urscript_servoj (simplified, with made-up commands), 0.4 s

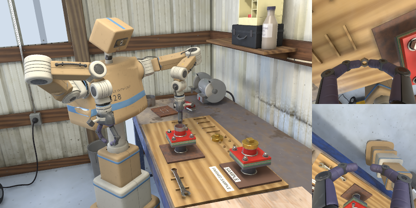R joints 136 47 -121 131 -74 26 -11, 301 -303 242, 0 0 -100, -100 0 0, 24, tips 0 -21 130, 0 20 130. L joints 106 43 -115 138 -72 -3 -59, 266 273 113, 0 0 -100, 49 -87 0, 12, tips 0 16 129, 0 -13 129. Torso joints 579. Base. Camera 1109 -952 740, -61 73 -32, 78 62 -7
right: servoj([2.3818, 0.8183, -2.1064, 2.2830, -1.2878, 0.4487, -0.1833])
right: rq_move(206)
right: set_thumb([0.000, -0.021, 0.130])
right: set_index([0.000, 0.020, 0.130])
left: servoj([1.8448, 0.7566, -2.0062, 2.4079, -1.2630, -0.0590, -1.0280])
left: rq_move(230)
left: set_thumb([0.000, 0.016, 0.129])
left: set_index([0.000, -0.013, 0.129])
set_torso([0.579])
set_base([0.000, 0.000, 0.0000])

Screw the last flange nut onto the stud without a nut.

right: servoj([2.3825, 0.8205, -2.1063, 2.2843, -1.2873, 0.4487, -0.1835])
right: rq_move(205)
left: servoj([1.9668, 0.3979, -1.9160, 2.3100, -1.1915, 0.1336, -1.0503])
left: rq_move(255)
left: set_thumb([0.000, 0.012, 0.127])
left: set_index([0.000, -0.006, 0.126])
set_base([0.000, 0.000, -0.0002])
